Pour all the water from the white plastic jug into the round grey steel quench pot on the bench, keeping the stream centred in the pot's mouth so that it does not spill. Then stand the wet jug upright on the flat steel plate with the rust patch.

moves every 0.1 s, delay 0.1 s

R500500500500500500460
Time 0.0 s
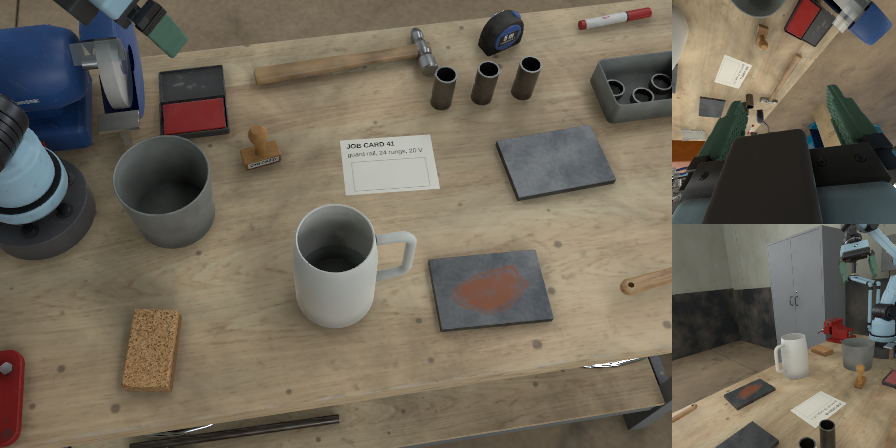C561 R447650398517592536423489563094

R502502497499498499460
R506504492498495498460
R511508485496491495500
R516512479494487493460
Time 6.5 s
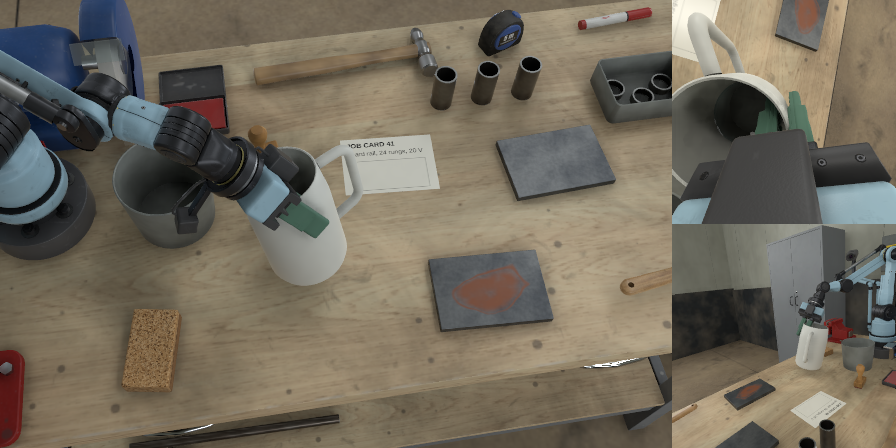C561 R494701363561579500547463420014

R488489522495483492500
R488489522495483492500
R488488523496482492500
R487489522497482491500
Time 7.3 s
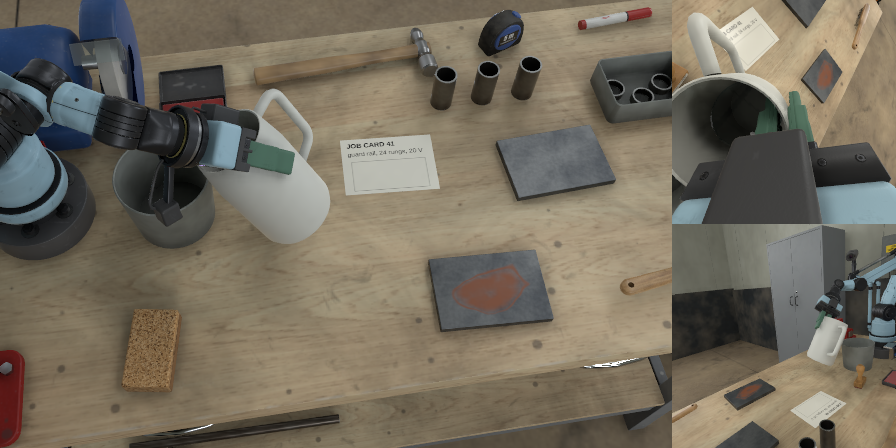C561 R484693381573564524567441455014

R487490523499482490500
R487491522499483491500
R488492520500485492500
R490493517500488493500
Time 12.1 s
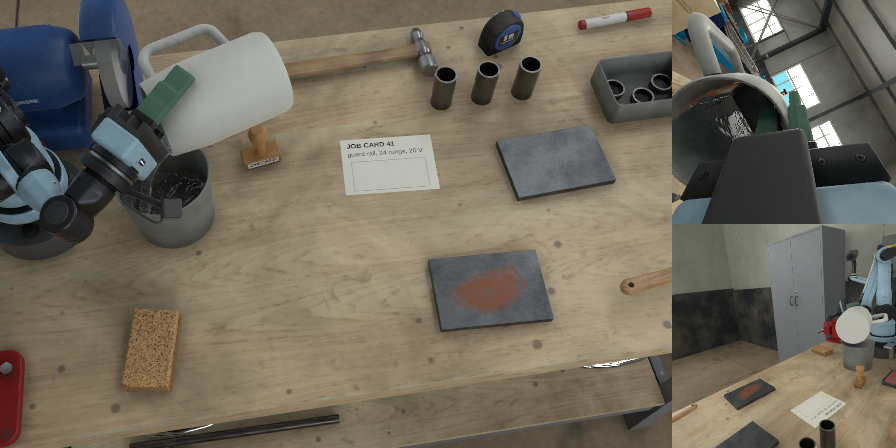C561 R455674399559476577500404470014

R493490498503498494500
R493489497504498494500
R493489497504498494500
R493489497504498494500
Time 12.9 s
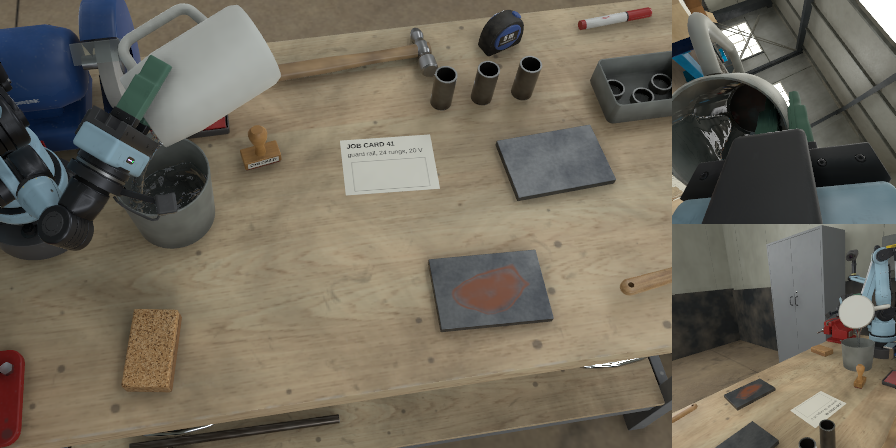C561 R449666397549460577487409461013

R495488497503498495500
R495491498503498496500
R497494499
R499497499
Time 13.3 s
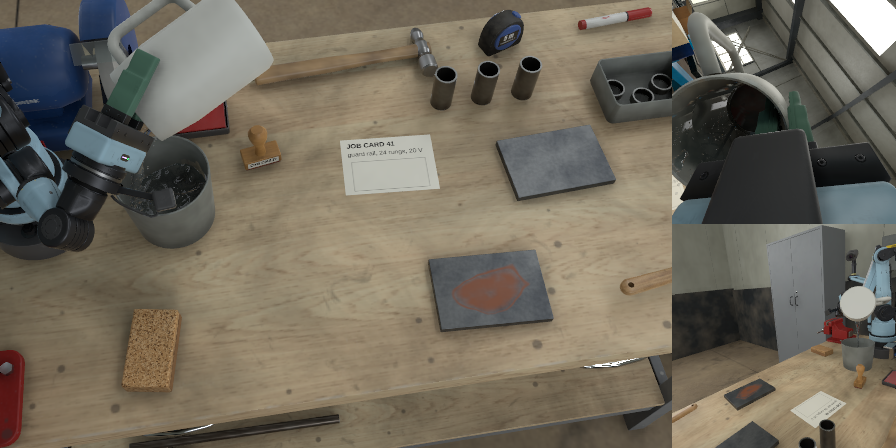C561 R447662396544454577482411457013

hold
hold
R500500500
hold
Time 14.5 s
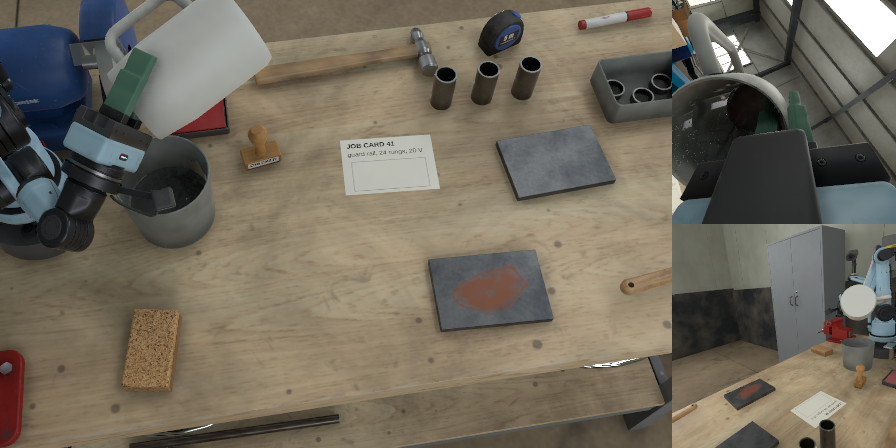C561 R447662395544453577482412457013

hold
hold
hold
hold
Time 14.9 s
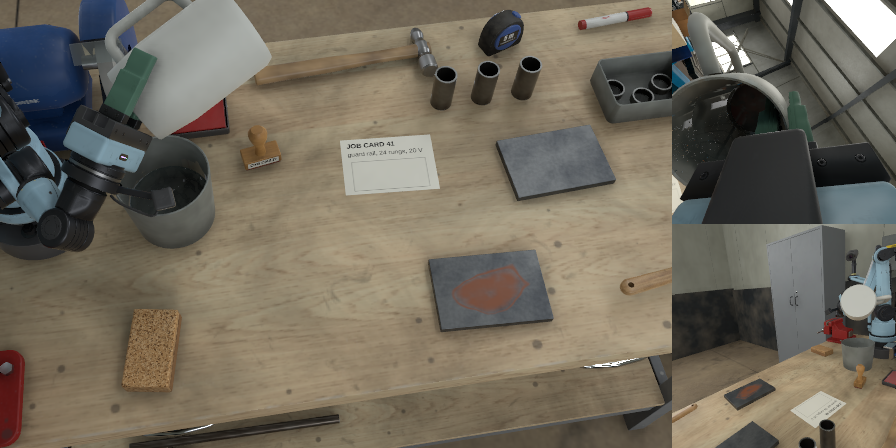C561 R447662395544453577482412457013

hold
hold
hold
hold
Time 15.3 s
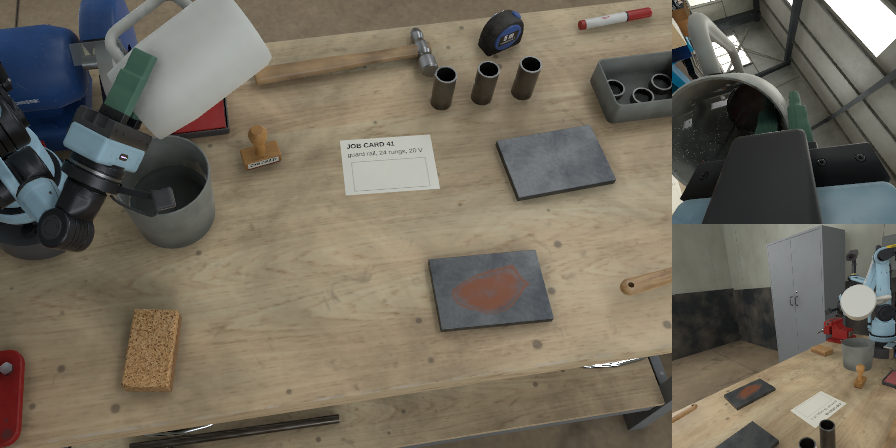C561 R447662395544453577482412457013

R502500501499501502500
R505501502497501505500
R511502501495503509500
R517505499493506512500
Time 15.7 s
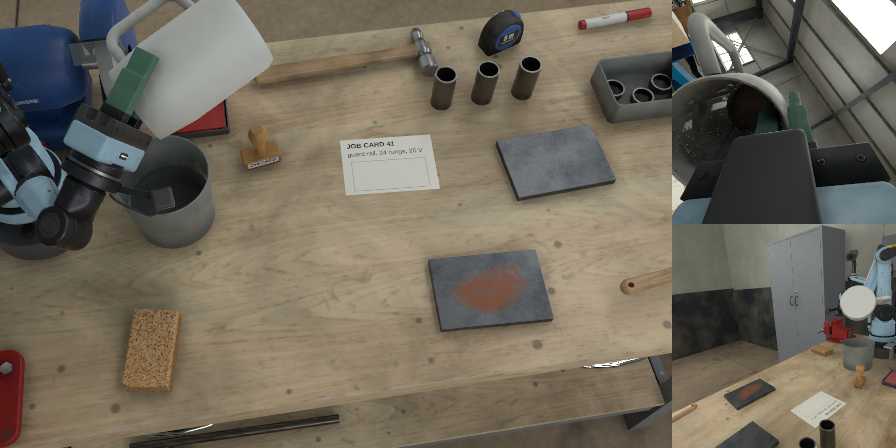C561 R448662396546456577484410459013

R524508495492511514500
R530511490491515516500
R534513485492519517500
R536514482494521517500
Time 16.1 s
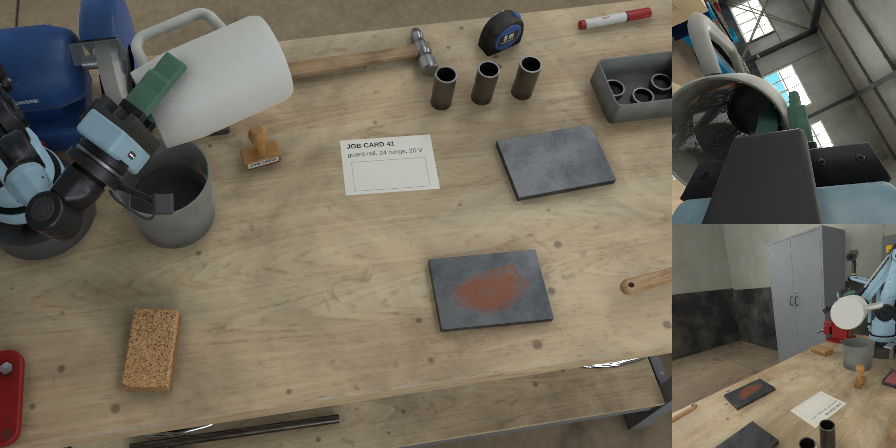C561 R457665394562475574497405470013

R536514480496522517500
R536514479497522517500
R536514478498523517500
R535514478499523517500
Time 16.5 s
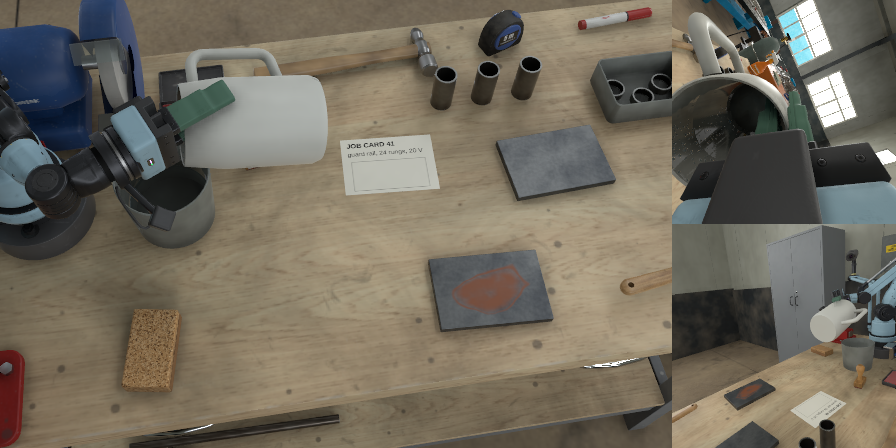C561 R471670387584498554513404476013

R534514478501523517500
R533514478502523516500
R531513480503521514500
R527511483503518512500
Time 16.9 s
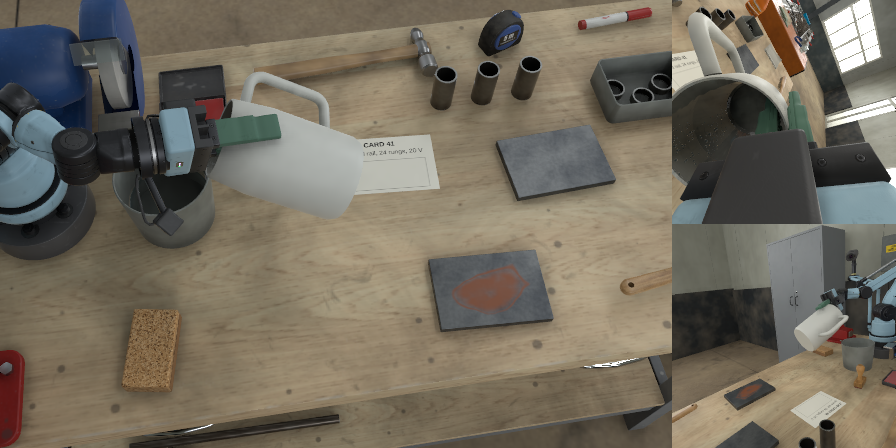C561 R485676379595520526527408471013

R523509486503516510500
R520507489503514509500
R517507490504512508500
R516506491504511507500
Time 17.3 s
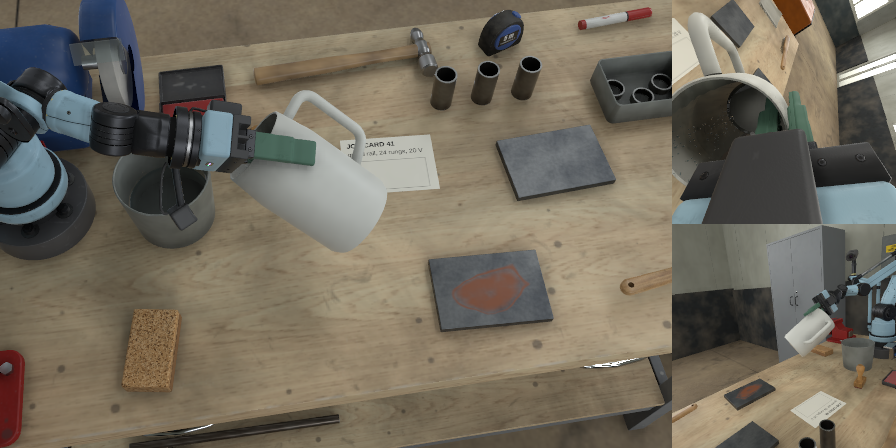C561 R494680373594533505533414461013

R515506491504511506500
R515506492504511506500
R515507492504511506500
R515507491504511507500
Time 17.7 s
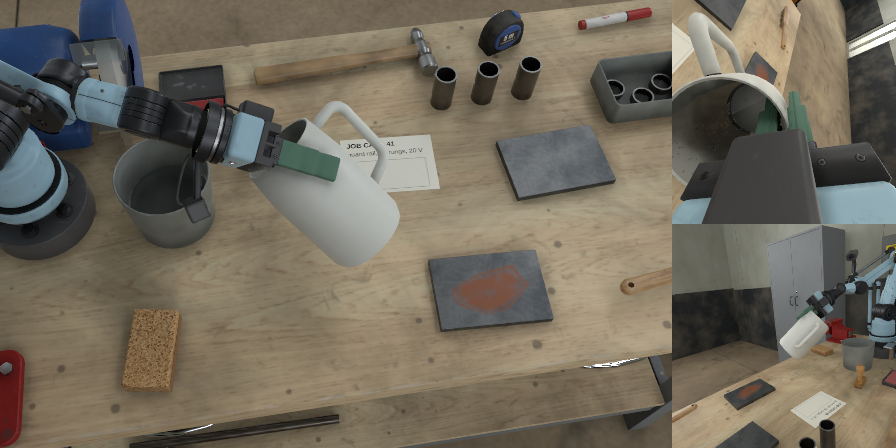C561 R501683369590542493534419452013

R517507490505512507500
R519508488507514507500
R522510487508517508500
R525512485509520509500
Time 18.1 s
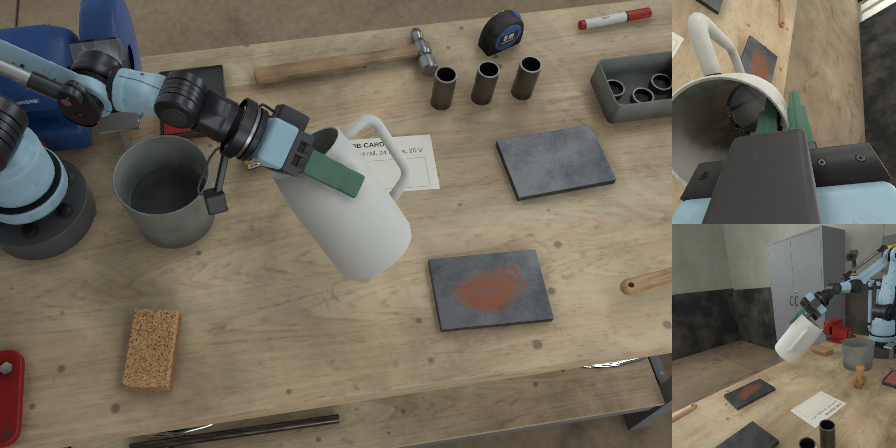C561 R507686365584552482533426441013

R528513483511522509500
R529514482513523509500
R529514482514523508500
R529514482514523507500
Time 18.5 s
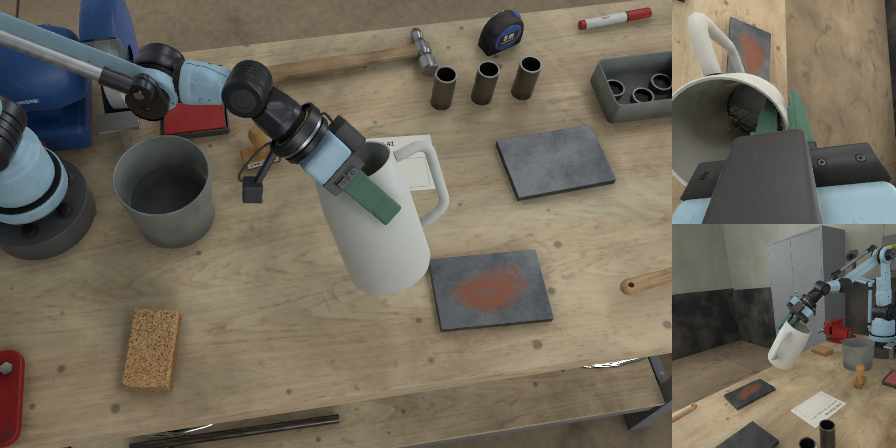C561 R518691359568565468522439424013

R530515483514523506500
R530516483514523505500
R530516484515523503500
R530516484515523502500
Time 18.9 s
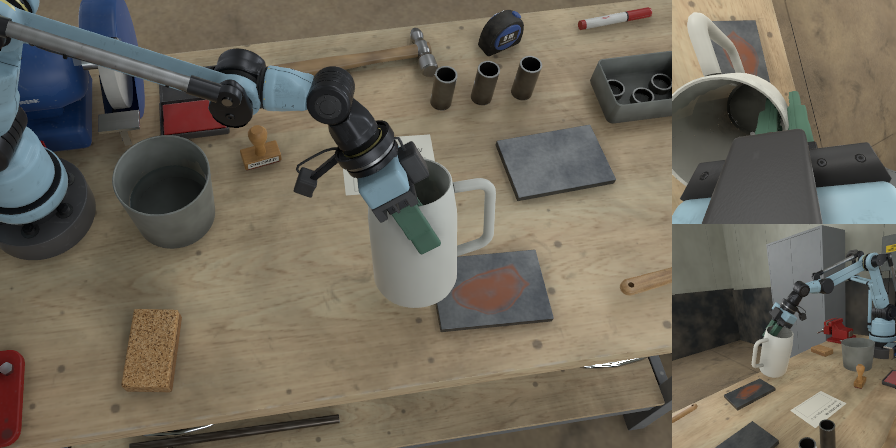C561 R530697352550578463500457410013

R529517485515523501500
R529519487515522500500
R525519489513518499500
R521518492510514498500
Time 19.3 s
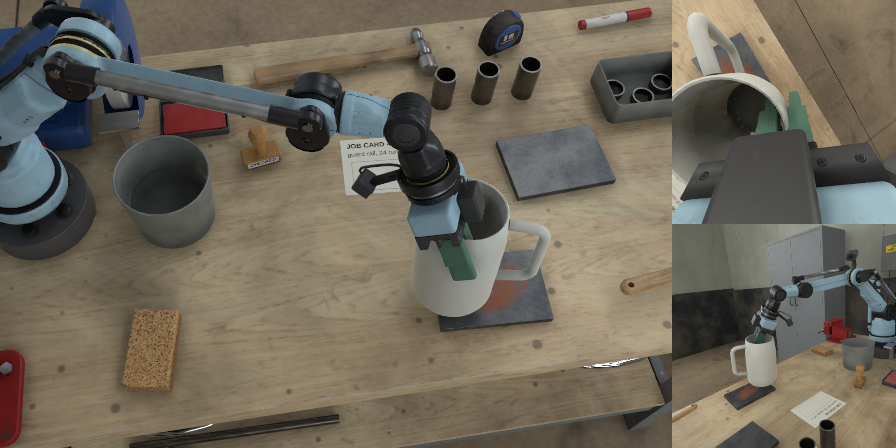C561 R542704346536587466471476407013

R514516495506510498500
R508514497504506499500
hold
R501503500
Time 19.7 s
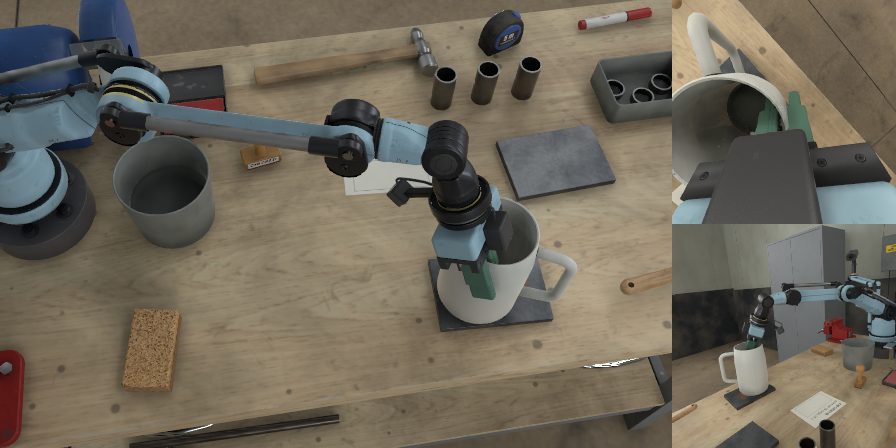C561 R548711344533590470457486411013

hold
hold
hold
hold
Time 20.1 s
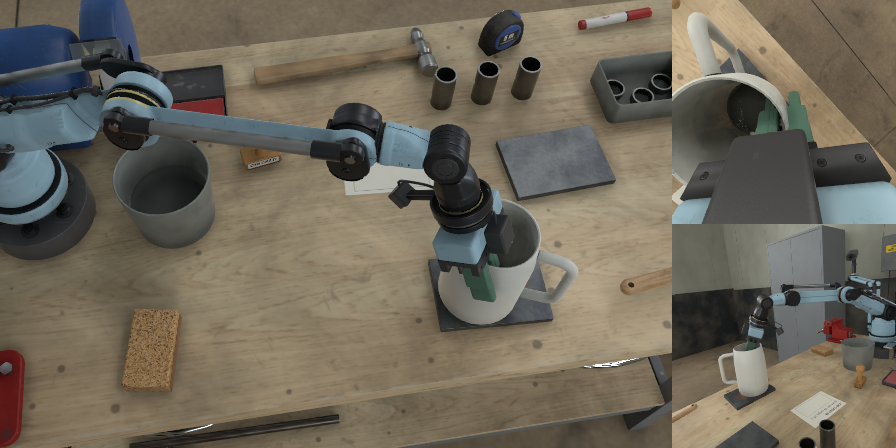C561 R548712344533590470457486411013

hold
hold
hold
hold
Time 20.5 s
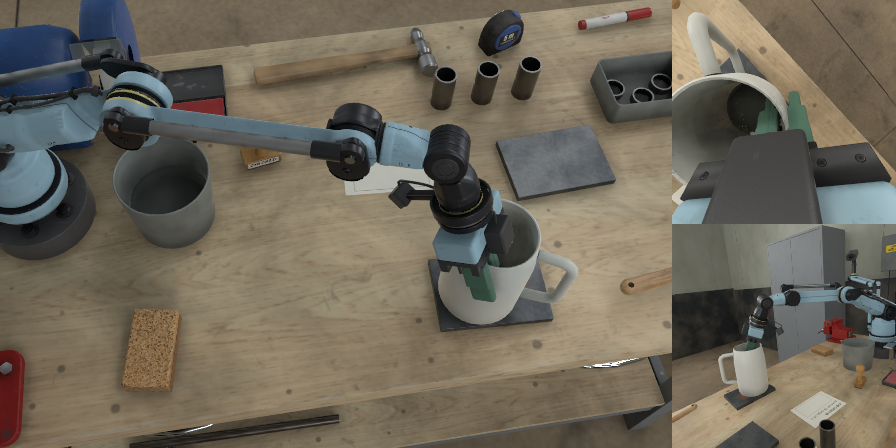C561 R548712344533590470457486411013

R501502500499500500529
hold
hold
hold
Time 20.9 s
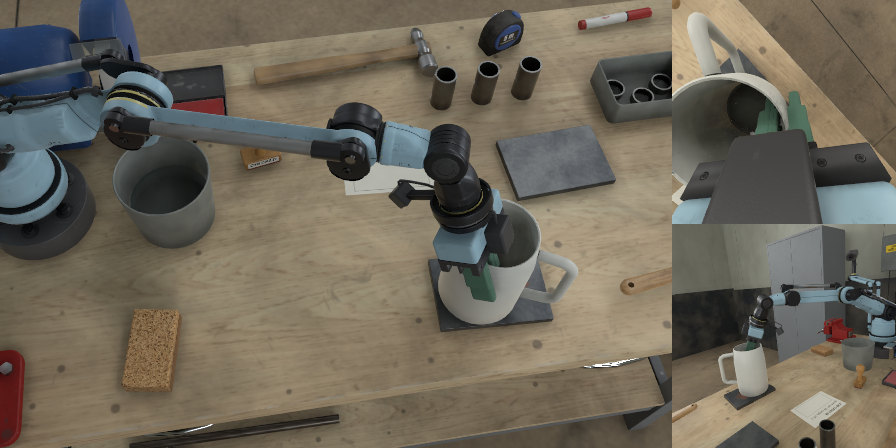C561 R548712344532590470457486411013

hold
hold
R499496501
R496489503
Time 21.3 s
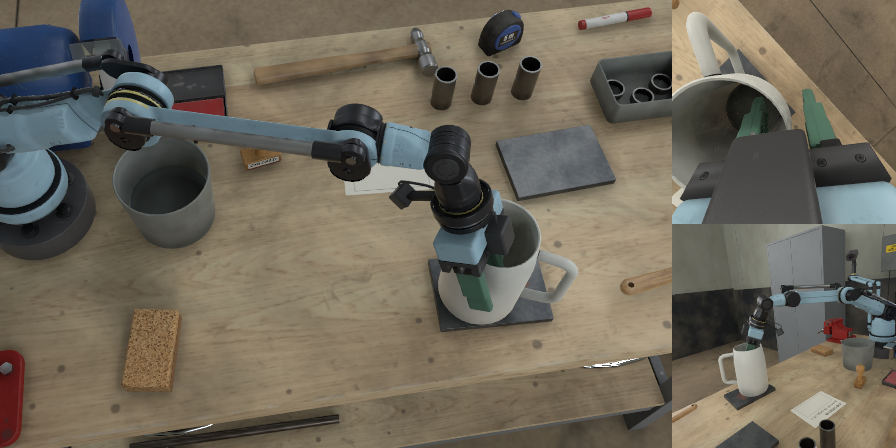C561 R549712344533590470457486411042

R491479507
R486469511
R481462515500500500540
R475457518500500500540
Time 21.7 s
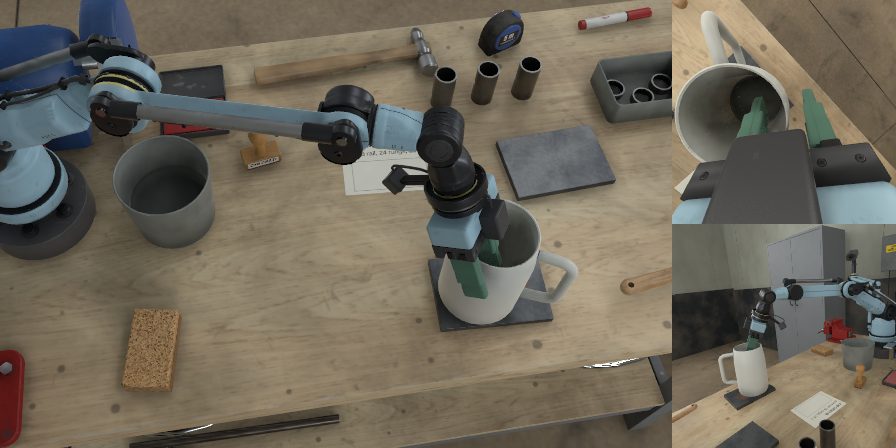C561 R545705346533590470457486411042

R471458519500500500540
R469462518500500500540
R473471514500500500540
R478480510500500500540
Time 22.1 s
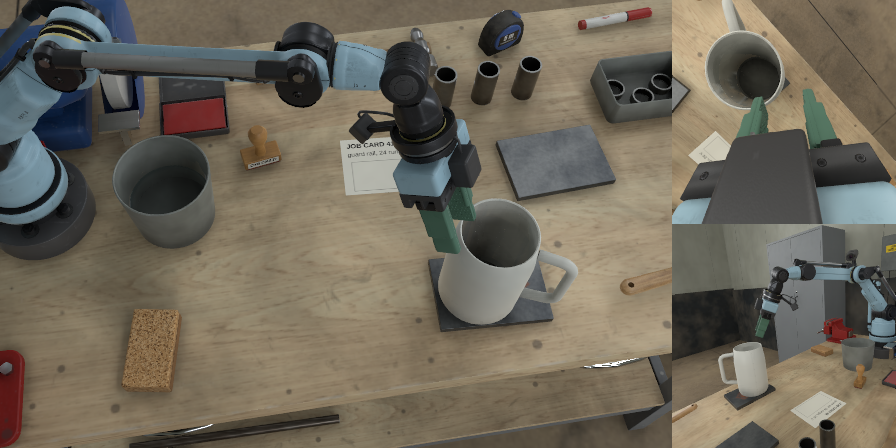C561 R535688353533589470457486411050

R486489506500500501530
hold
hold
hold
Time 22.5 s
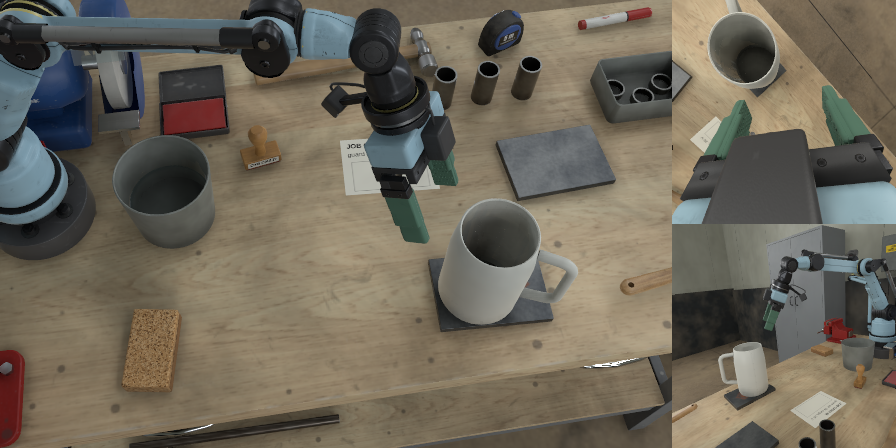C561 R528683356532590470457485411092

hold
hold
hold
hold
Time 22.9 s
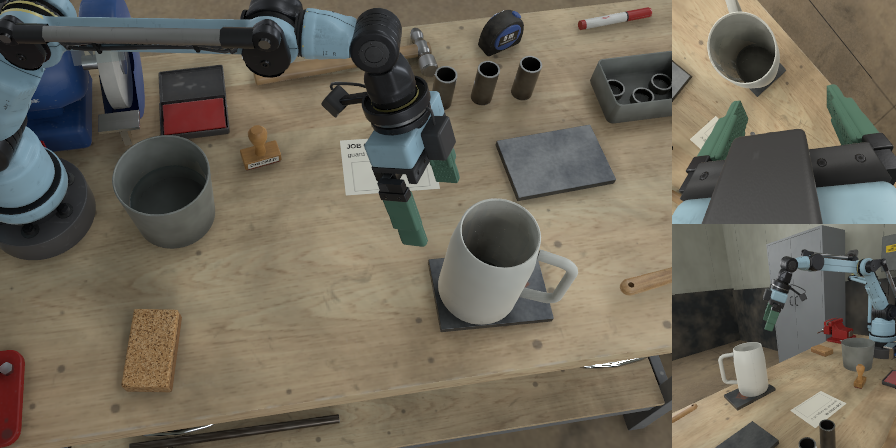C561 R528683356532590470457485411094

hold
hold
hold
hold
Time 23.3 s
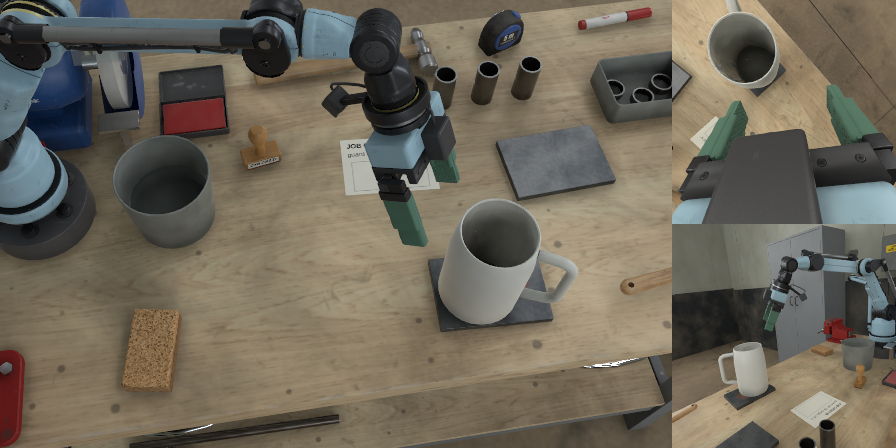C561 R528683356532590470457485411094

hold
hold
hold
hold
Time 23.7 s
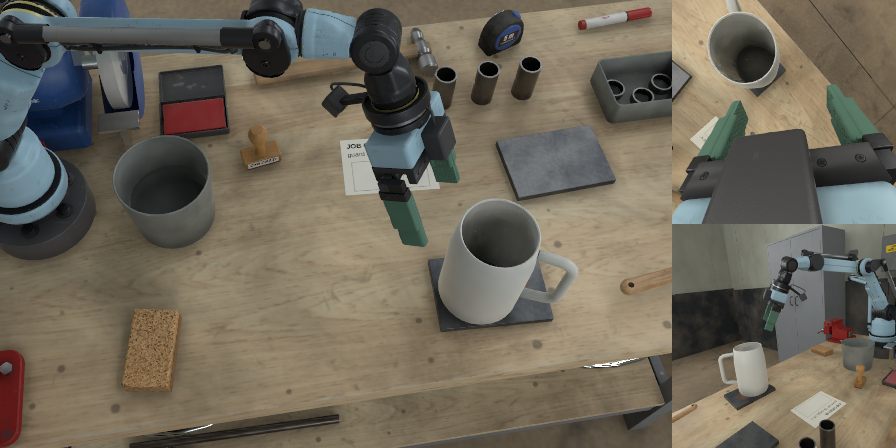C561 R528683356532590470457485411094

hold
hold
hold
hold
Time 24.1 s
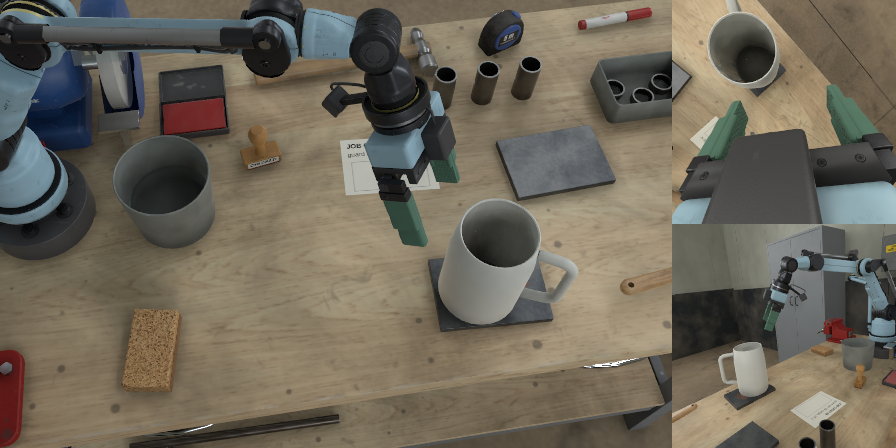C561 R528683356532590470457485411094

done
